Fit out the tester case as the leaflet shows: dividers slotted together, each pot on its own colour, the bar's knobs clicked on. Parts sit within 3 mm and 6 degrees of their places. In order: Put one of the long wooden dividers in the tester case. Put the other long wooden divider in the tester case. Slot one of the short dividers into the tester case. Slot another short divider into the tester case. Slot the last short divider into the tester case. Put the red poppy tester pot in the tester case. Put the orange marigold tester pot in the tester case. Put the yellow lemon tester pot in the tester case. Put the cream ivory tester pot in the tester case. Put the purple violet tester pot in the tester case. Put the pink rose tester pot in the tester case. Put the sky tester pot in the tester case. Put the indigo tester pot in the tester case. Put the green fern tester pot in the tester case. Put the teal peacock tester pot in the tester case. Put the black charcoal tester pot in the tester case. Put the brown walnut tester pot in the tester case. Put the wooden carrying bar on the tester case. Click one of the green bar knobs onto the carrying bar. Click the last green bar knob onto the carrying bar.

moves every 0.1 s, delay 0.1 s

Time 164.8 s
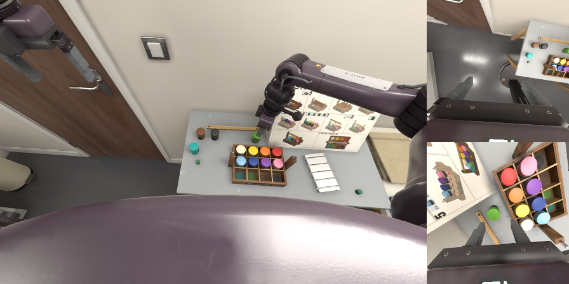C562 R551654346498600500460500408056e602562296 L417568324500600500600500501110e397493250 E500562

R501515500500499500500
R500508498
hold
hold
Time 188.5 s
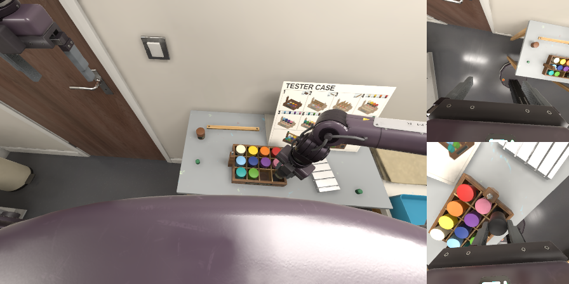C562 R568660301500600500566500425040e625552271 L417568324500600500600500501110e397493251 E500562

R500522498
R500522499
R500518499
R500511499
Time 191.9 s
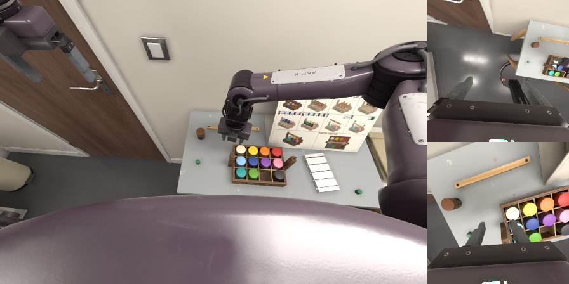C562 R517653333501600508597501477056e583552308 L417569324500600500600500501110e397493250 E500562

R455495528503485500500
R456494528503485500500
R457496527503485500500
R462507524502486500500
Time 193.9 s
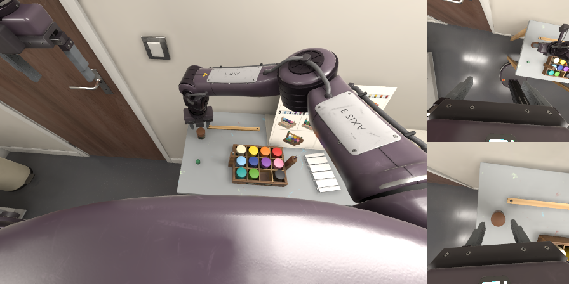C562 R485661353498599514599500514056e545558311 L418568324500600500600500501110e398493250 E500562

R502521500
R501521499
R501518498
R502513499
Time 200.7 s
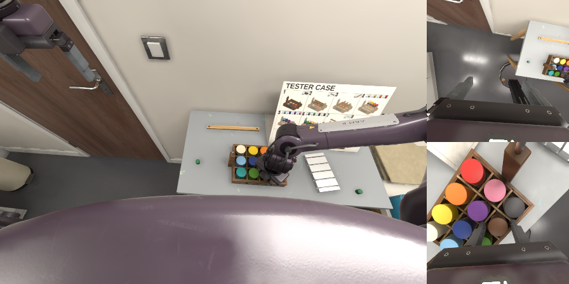C562 R556671301511599509566500425055e610560291 L417568324500600500600500501110e397493251 E500562

R499471503500501501500
R497463511499503501500
R494465523499507501500
R491476535499513502500
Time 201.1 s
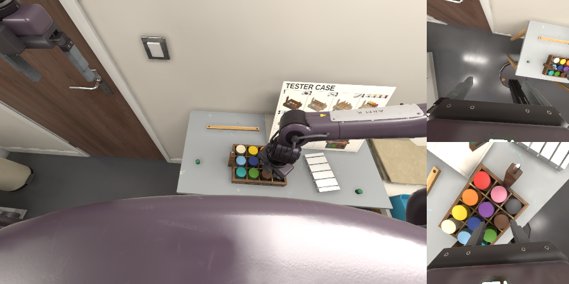C562 R554658305510599508564500423055e612555289 L417568324500600500600500501110e397493251 E500562

R488484543499517503500e484492515
R487488547499517503500e480493518
R486488548499517503500
R486488547499517503500
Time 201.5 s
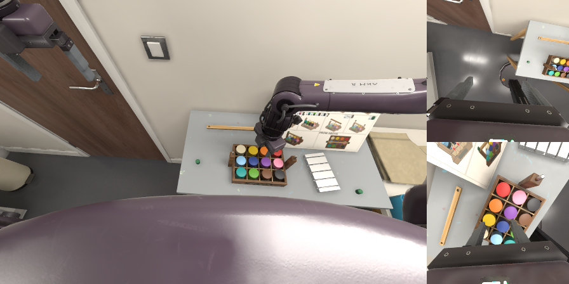C562 R549651325507600504543501410055e606550295 L417568324500600500600500501110e397493251 E500562

R487489547499517503500
R487489547499517503500e472498518
R487489547499517503500e467491519
R487490547500517503500e465492518
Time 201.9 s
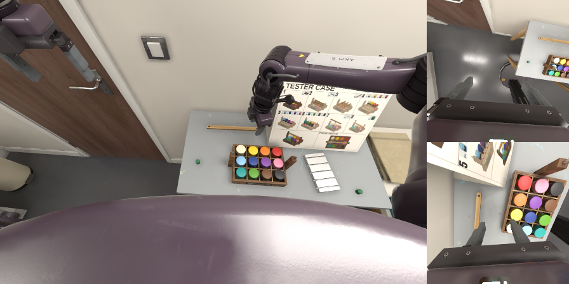C562 R543646346503600500517500401055e596550302 L417568324500600500600500501110e397493250 E500562

R489498541500515502500
R491512532500511502500
R495521519500507501500
R499520507
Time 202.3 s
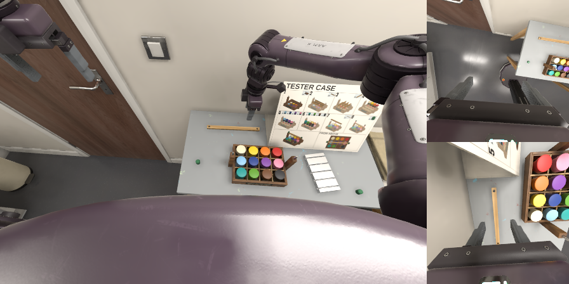C562 R538648363500600499497499400055e582550308 L417568324500600500600500501110e397493250 E500562

R501514500
R502508498
hold
R501500498
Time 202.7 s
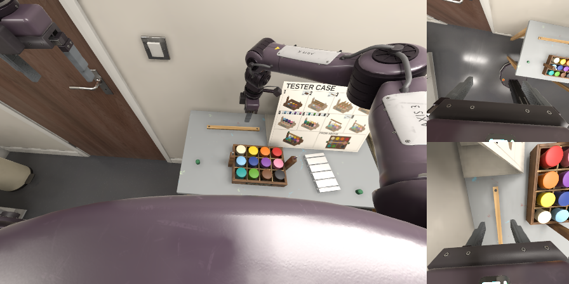C562 R538654364500600499495499400055e577554310 L417568324500600500600500501110e397493250 E500562

hold
hold
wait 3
R502499498
hold
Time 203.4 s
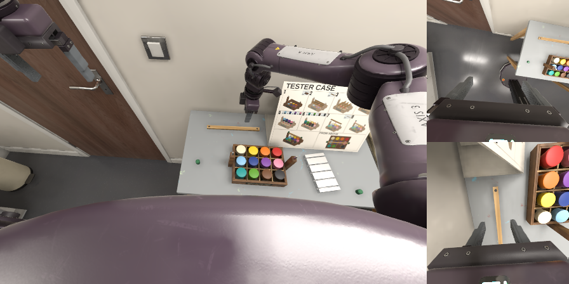C562 R538654364500600499495499400055e578554309 L417568324500600500600500501110e397493250 E500562

hold
hold
R496509499501500501489
R489521499
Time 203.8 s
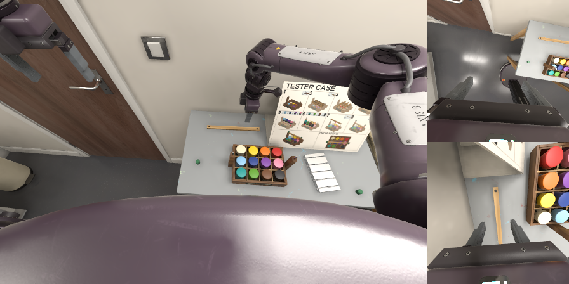C562 R538654364500600499495499400055e578554309 L417568324500600500600500501110e397493250 E500562

R483533499
R479540500
R479541500
R482537500
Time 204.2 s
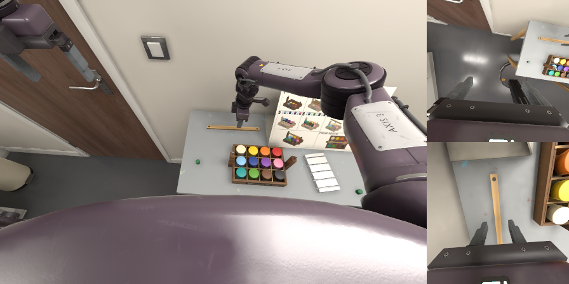C562 R529670364499600499495499400044e569563310 L417568324500600500600500501110e397493250 E500562

R489529499
R496520499
R501509499501500500500
hold
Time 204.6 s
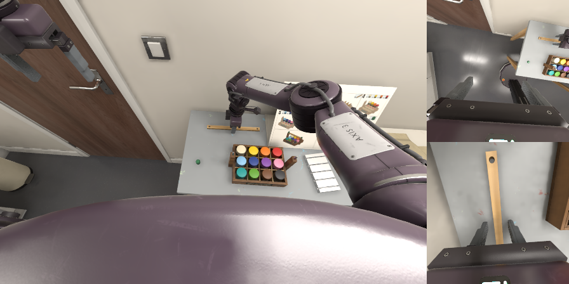C562 R525682365499600499496499400044e557573308 L418568324500600500600500501110e397493250 E500562

hold
hold
R501499498501500500460
R501499498501500500460
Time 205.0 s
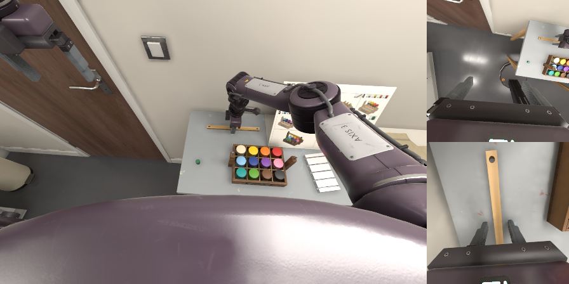C562 R525682365499600500496500400044e556573308 L417568324500600500600500501110e397493250 E500562

R502499498500500500460
hold
R501499497500500500467
hold
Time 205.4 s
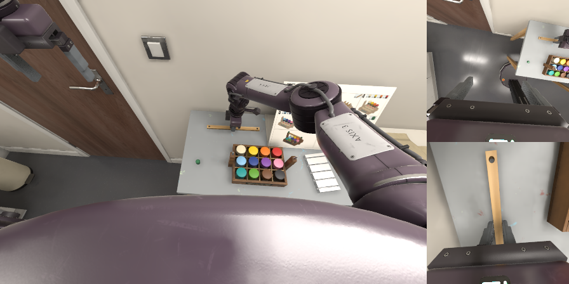C562 R525682365500600501496501400018e557573308 L417568324500600500600500501110e397493250 E500562

R501497498
R501487498
R501474498
R502460497e517473507
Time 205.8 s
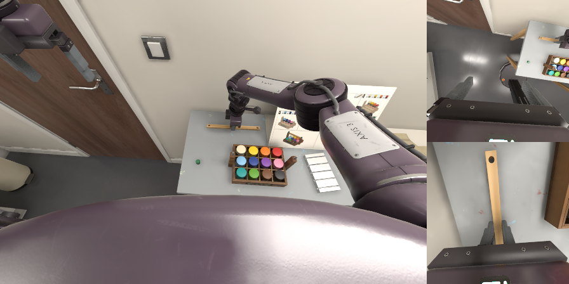C562 R525679365500600501496501400017e559572309 L417568324500600500600500501110e397493250 E500562

R503451495
R506449490
R508450483
R512454475
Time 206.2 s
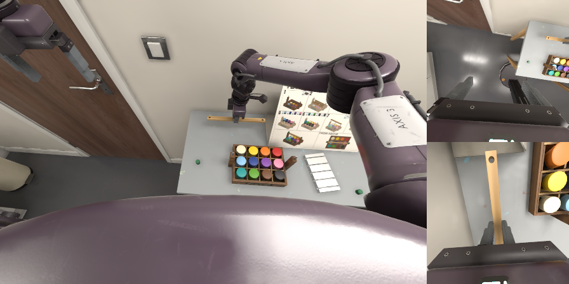C562 R527658362500600501496501400017e570559311 L417568324500600500600500501110e397493250 E500562

R516460467e536476491
R519469460e536474487
R522477455499501500500e534479484
R523485453e535487481
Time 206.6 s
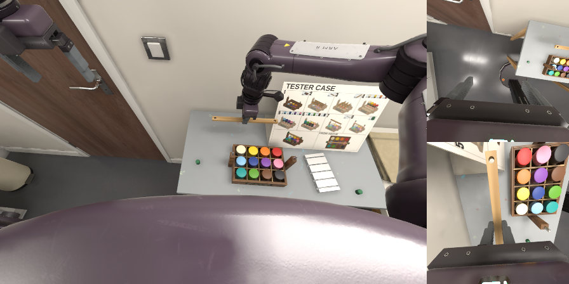C562 R533642347500600502495502400017e587547306 L417568324500600500600500501110e397493250 E500562

R524490451e532484479
R524492451e531486477
R523494451e531495475
R520504456499501500500
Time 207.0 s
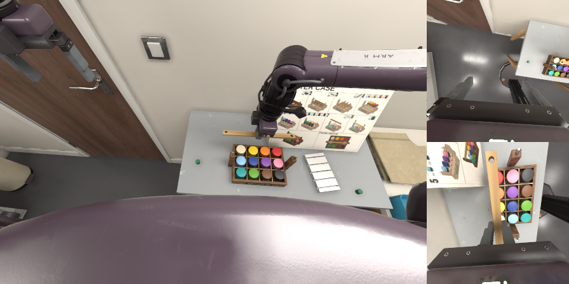C562 R544637326499600501495501400017e603540296 L417568324500600500600500501110e397493250 E500562

R517515463
R510520478
R503518493
R501511499
